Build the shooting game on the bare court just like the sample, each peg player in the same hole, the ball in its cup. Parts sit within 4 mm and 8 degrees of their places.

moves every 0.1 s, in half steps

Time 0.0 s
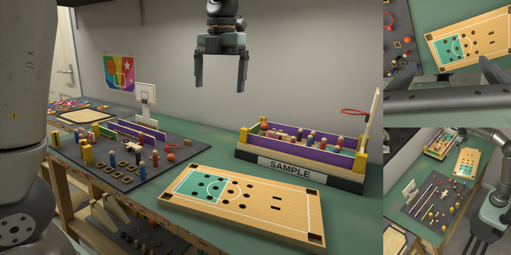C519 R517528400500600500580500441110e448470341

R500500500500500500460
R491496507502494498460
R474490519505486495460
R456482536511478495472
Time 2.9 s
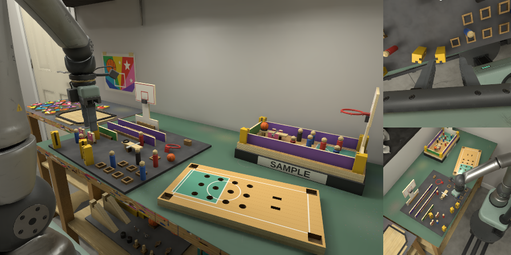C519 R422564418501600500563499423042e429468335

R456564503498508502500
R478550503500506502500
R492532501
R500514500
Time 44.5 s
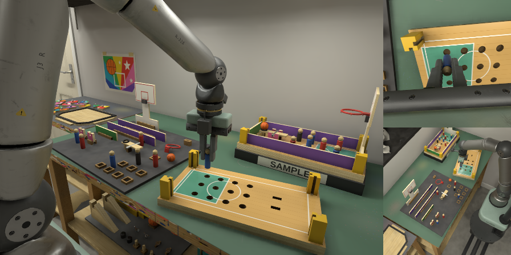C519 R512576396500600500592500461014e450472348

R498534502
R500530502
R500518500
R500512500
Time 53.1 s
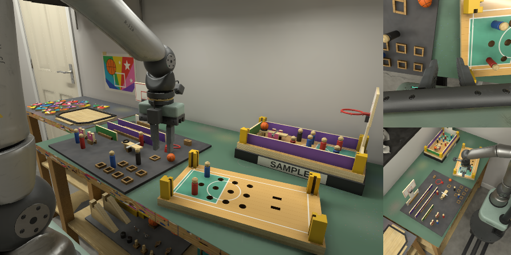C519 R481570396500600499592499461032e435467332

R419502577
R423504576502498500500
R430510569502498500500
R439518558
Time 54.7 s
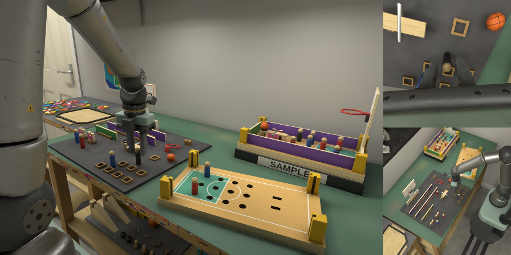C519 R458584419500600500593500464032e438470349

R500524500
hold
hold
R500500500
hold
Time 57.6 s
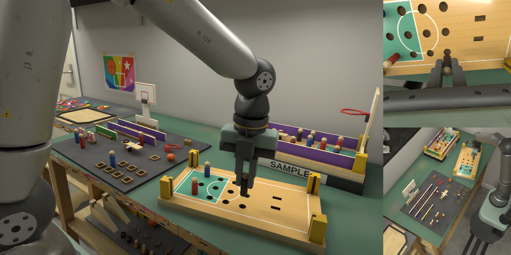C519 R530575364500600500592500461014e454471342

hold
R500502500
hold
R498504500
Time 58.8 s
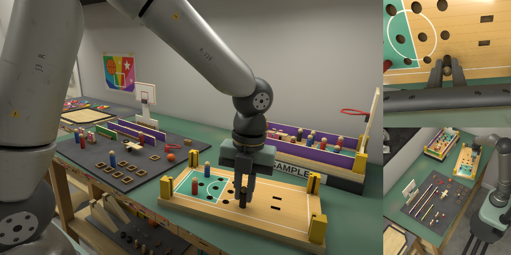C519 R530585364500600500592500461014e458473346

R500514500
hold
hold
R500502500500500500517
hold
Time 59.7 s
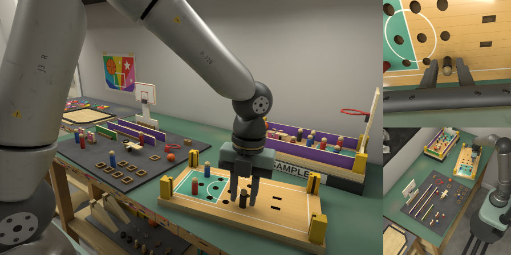C519 R530585364500600500592500461031e458474346

R494448503
R485426508
R460430521
R428458539
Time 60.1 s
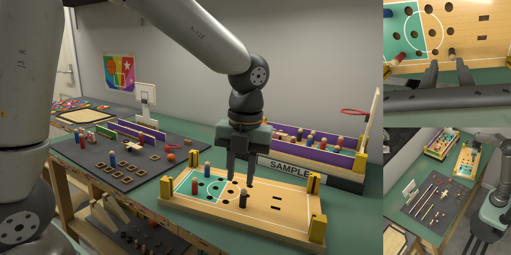C519 R527573365501600500592499460031e450470340

R404484552
R396496555
R396500555500498502500
R396500555
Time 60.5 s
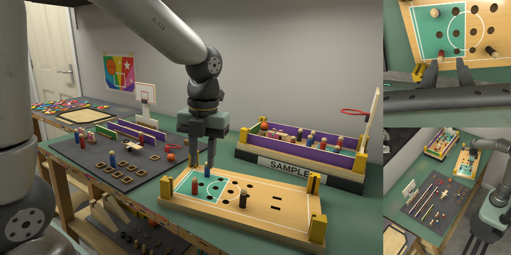C519 R507570376501600500592499461031e439468332

R396500557
R396500557
R396498555500498500500
R394498555
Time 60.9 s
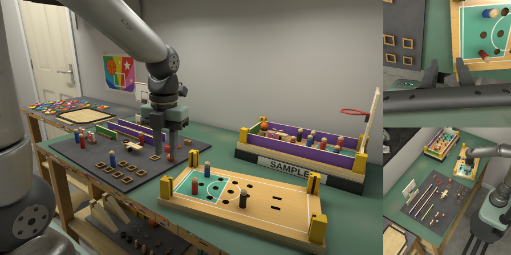C519 R481569390501600500592499462031e433467327

R396500557
R396500557
R396500557500498502500
R396500557
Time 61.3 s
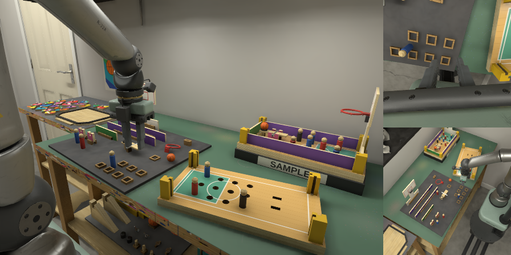C519 R458569403501600500593499463031e431467328

R406506552
R423518542
R447526529
R476528515
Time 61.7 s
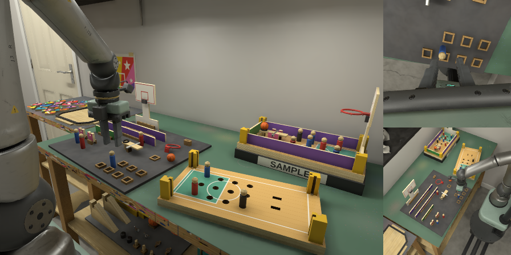C519 R442572411501600499593499463031e432468335

R494522503
hold
hold
hold
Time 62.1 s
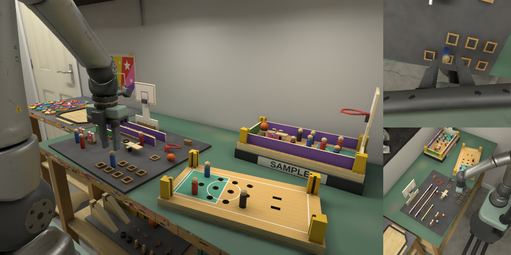C519 R440576412500600500593500463031e432468336

hold
R498512502
R499526504
R499538504
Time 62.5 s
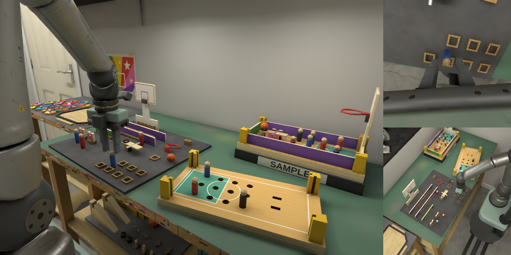C519 R440579413500600500593500463031e432468339

R500542502
R500534500
R500522500
R500510500
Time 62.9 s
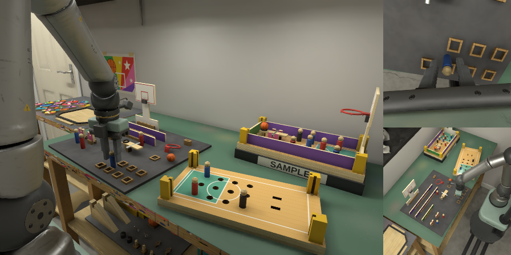C519 R440586413500600500593500463031e434469344

hold
hold
R500500500500500500468
hold
hold
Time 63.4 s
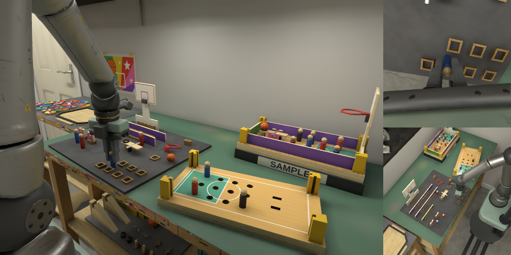C519 R440586413500600500593500463014e434469344

hold
R500496500
R500478500
R508458497
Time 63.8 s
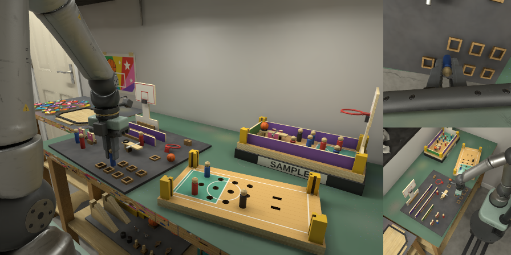C519 R440584413500600500593500463014e433469342

R542452483
R581458468
R605472457
R613484454500502500500
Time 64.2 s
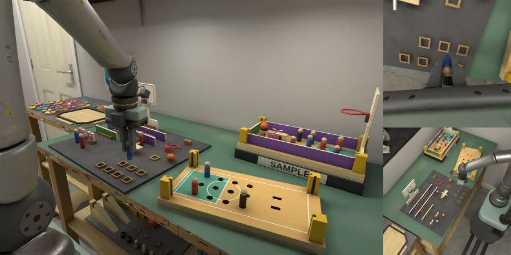C519 R458575405500600500593500463014e433468334

R617490453
R619490451
R619492451
R619492453500502498500
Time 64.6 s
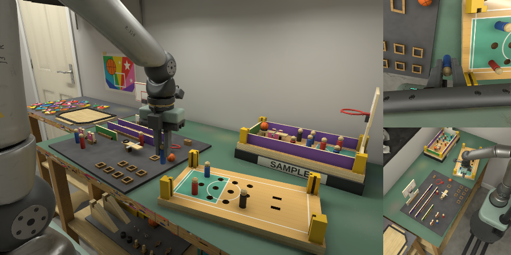C519 R484573395499600500593501462014e436468333

R619492453
R619492453
R617494453498502500500
R611498456
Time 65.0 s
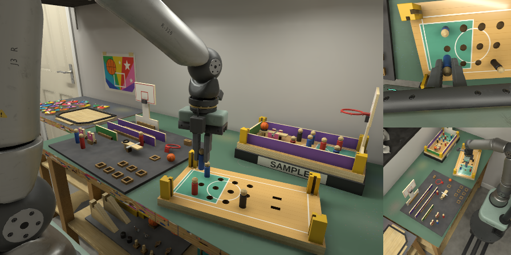C519 R510571384499600500592501461014e443469339

R600506459500502498500
R584514465
R552522479
R523526493
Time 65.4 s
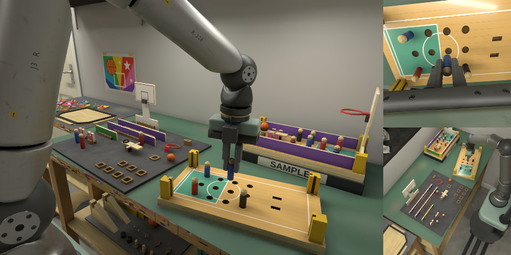C519 R525575378500600500592500460014e453472344

R506516499
hold
hold
hold
hold
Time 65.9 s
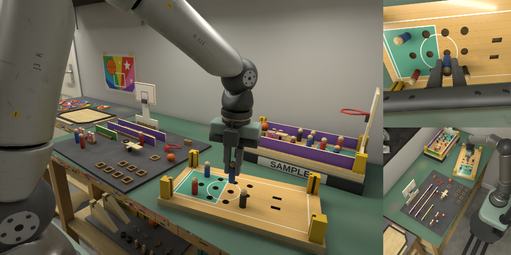C519 R526576378500600500592500460014e454472345

R500518498
R500534498
R500532500
R498518500
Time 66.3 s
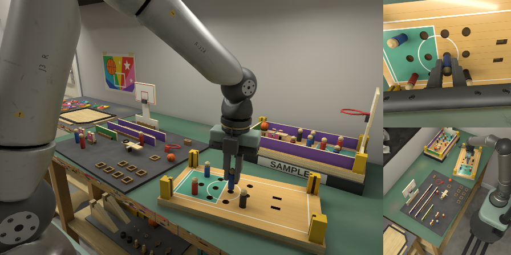C519 R525581378500600500592500460014e456473347

R500512500
R500512500
R500518500
R500520500
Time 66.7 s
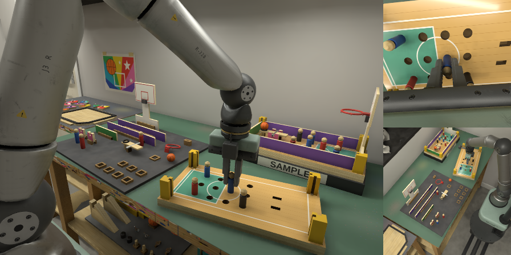C519 R525584378500600500592500460014e458474348

R500514500
R500504500
hold
hold
R500502500500500500517
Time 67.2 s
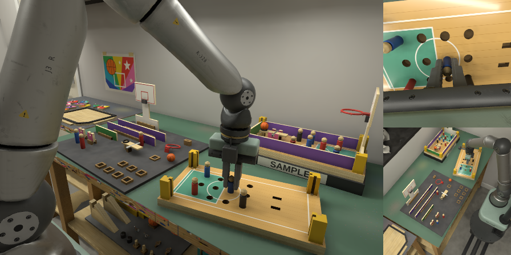C519 R525586378500600500592500460014e458474349

hold
hold
hold
R500488500
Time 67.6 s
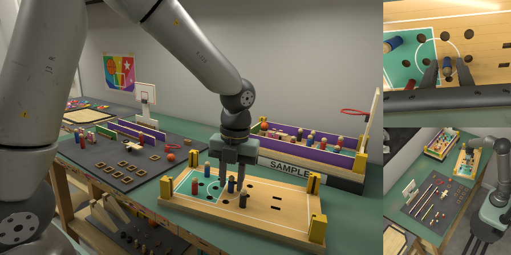C519 R525586378500600500592500460031e458474349

R500470500
R491450509
R477434525
R457436546
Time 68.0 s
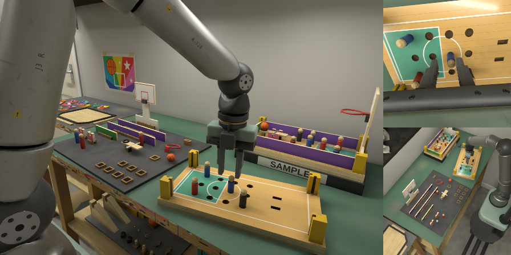C519 R524578380500600500592500460031e453472345

R438456566
R425478580
R420492585500498500500
R418498587
